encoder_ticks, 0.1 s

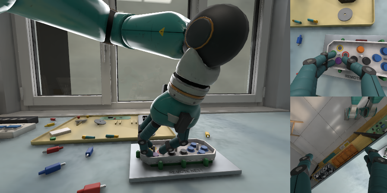R joints 137 102 -73 134 122 -99 -25, 347 -270 237, 0 0 -100, 0 100 0, 126, tips 0 -75 146, 12 74 147, -12 74 147. L joints 126 52 -98 134 -98 98 59, 389 173 39, 20 44 -87, 67 -71 -21, 15, tips 0 16 145, 12 -15 146, -12 -16 146. Torso joints 320. Base. Head 34 6. Camera 163 52 184, 82 56 -10, 56 -83 0
3602,3209,1223,3569,3438,920,1762,126,0,-75,146,12,74,147,-12,74,147,3477,2644,928,3572,929,3165,2722,15,0,16,145,12,-15,146,-12,-16,146,320,0,0,2048,2438,2113

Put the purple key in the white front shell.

3603,3209,1223,3569,3439,919,1763,126,0,-75,146,12,74,147,-12,74,147,3483,2648,934,3574,939,3168,2722,21,0,20,146,12,-14,146,-12,-21,148,320,0,0,2048,2438,2113
